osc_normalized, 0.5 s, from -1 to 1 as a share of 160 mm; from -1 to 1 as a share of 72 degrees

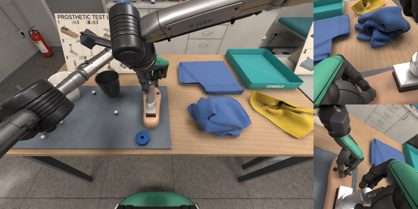R 455 25 990, 0 -1 -100, 94 -33 0, 28, tips 15 25 125, 24 67 125, 6 70 126, -9 40 59, -22 39 53. L 551 26 860, -46 -9 -88, -18 98 -1, 0, tips 21 -42 123, 17 -51 125, 6 -44 69, -10 -41 61, -21 -40 56. Base. Head 0 42. Camera 145 1 1268, 64 0 -77, 0 -100 0

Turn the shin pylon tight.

[-0.004, 0.004, 0.004, 0.003, 0.005, 0.772, 0.42, 0.002, 0.018, 0.000, 0.000, -0.007, 0.001, 0.000, -0.013, 0.000, -0.005, 0.000, 0.047, 0.004, 0.000, 0.037, 0.000, 0.000, 0.000, 0.000, 0.000, 0.000, 0.99, 0.005, -0.028, 0.000, 0.006, 0.027, -0.007, 0.000, 0.001, -0.033, 0.001, -0.007, -0.030, -0.004, -0.012, -0.022, 0.000, 0.000, 0.000, 0.000, 0.000]
